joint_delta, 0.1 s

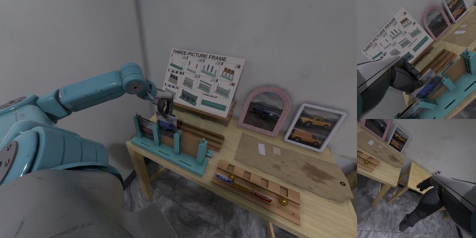R joints 64 90 -47 139 69 -73 53, 396 -334 283, 0 0 -100, 100 0 0, 96, tips 15 -12 123, 21 106 124, 4 106 125. L joints 134 111 -120 130 62 -71 40, 378 463 239, 3 -3 -100, -96 -28 -2, 0, tips 17 -42 123, 22 -55 124, 5 -54 122. Torso joints 317. Base. Head 51 39. Camera 119 66 605, 49 60 -63, 77 -64 0

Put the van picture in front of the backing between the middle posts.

R499500499500499501500500t500500500m500500500 L458505440494429579524500t500489496i499507497m500505497 B500500500
